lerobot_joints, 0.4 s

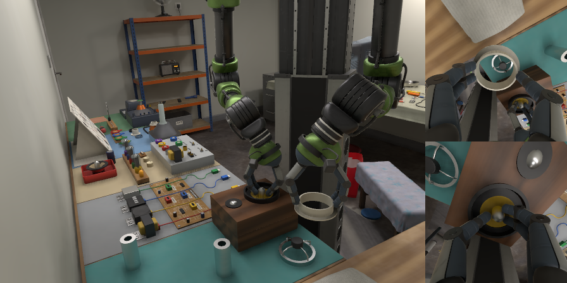R joints -40 -24 116 31 -72 119, 250 -24 877, 1 -6 -100, 11 -99 7, 19, tips 0 -17 145, 12 18 146, -12 19 146. L joints 0 -21 126 35 -85 120, 357 158 956, 0 0 -100, 46 -89 0, 67, tips 0 43 146, 12 -41 146, -12 -41 146. Torso joints 748. Base. Camera 961 326 1327, -76 -55 -35, -57 82 -7
{"right_j1.pos": -40.1, "right_j2.pos": -24.3, "right_j3.pos": 115.8, "right_j4.pos": 30.7, "right_j5.pos": -71.9, "right_j6.pos": 118.8, "right_grip.pos": 15, "right_thumb_x.pos": 0.0, "right_thumb_y.pos": -17.4, "right_thumb_z.pos": 144.6, "right_index_x.pos": 11.5, "right_index_y.pos": 18.3, "right_index_z.pos": 146.0, "right_middle_x.pos": -11.5, "right_middle_y.pos": 18.8, "right_middle_z.pos": 146.0, "left_j1.pos": 0.4, "left_j2.pos": -21.0, "left_j3.pos": 126.1, "left_j4.pos": 34.9, "left_j5.pos": -85.1, "left_j6.pos": 120.4, "left_grip.pos": 53, "left_thumb_x.pos": 0.0, "left_thumb_y.pos": 42.9, "left_thumb_z.pos": 145.6, "left_index_x.pos": 11.5, "left_index_y.pos": -40.9, "left_index_z.pos": 146.4, "left_middle_x.pos": -11.5, "left_middle_y.pos": -41.5, "left_middle_z.pos": 146.3, "t1.pos": 747.8, "forward.pos": 0.0, "left.pos": 0.0, "turn_left.pos": 0.0}

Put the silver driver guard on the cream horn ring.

{"right_j1.pos": -38.8, "right_j2.pos": -24.7, "right_j3.pos": 124.1, "right_j4.pos": 29.7, "right_j5.pos": -78.6, "right_j6.pos": 123.1, "right_grip.pos": 22, "right_thumb_x.pos": 0.0, "right_thumb_y.pos": -22.6, "right_thumb_z.pos": 145.2, "right_index_x.pos": 11.5, "right_index_y.pos": 22.1, "right_index_z.pos": 146.3, "right_middle_x.pos": -11.5, "right_middle_y.pos": 22.9, "right_middle_z.pos": 146.4, "left_j1.pos": 0.3, "left_j2.pos": -21.1, "left_j3.pos": 126.1, "left_j4.pos": 34.9, "left_j5.pos": -85.0, "left_j6.pos": 120.5, "left_grip.pos": 41, "left_thumb_x.pos": 0.0, "left_thumb_y.pos": 28.3, "left_thumb_z.pos": 143.7, "left_index_x.pos": 11.5, "left_index_y.pos": -28.8, "left_index_z.pos": 144.8, "left_middle_x.pos": -11.5, "left_middle_y.pos": -29.4, "left_middle_z.pos": 144.8, "t1.pos": 747.8, "forward.pos": 0.1, "left.pos": 0.0, "turn_left.pos": 0.0}
